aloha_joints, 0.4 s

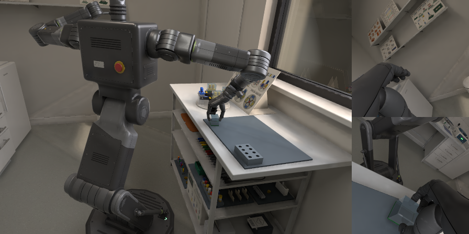R joints 54 78 -83 97 118 -70 -109, 280 -368 868, 0 0 -100, -41 91 0, 25, tips 15 19 124, 15 73 125, 7 44 74, -10 40 66, -21 39 59. L joints 57 83 -28 132 29 -111 71, 377 500 1273, 33 47 -82, -47 -67 -57, 96, tips 15 12 123, 21 -106 124, 4 -106 125, -13 -107 122, -28 -104 102. Torso joints 376. Base. Camera -824 -607 1367, 84 35 -41, 40 -91 4
[1.003, 1.445, -0.496, 2.299, 0.499, -1.938, 1.232, 1.00, 0.015, 0.012, 0.123, 0.021, -0.106, 0.124, 0.004, -0.106, 0.125, -0.013, -0.107, 0.122, -0.028, -0.104, 0.102, 0.939, 1.359, -1.456, 1.701, 2.058, -1.215, -1.905, 0.26, 0.015, 0.019, 0.124, 0.015, 0.073, 0.125, 0.007, 0.044, 0.074, -0.010, 0.040, 0.066, -0.021, 0.039, 0.059, 0.376, 0.000, 0.000, 0.000]

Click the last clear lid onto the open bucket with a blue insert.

[1.003, 1.445, -0.496, 2.299, 0.499, -1.938, 1.232, 1.00, 0.015, 0.012, 0.123, 0.021, -0.106, 0.124, 0.004, -0.106, 0.125, -0.013, -0.107, 0.122, -0.028, -0.104, 0.102, 0.939, 1.360, -1.456, 1.702, 2.058, -1.215, -1.906, 0.07, 0.017, 0.041, 0.119, 0.018, 0.051, 0.120, 0.007, 0.044, 0.071, -0.010, 0.040, 0.063, -0.020, 0.039, 0.056, 0.376, 0.000, 0.000, 0.000]
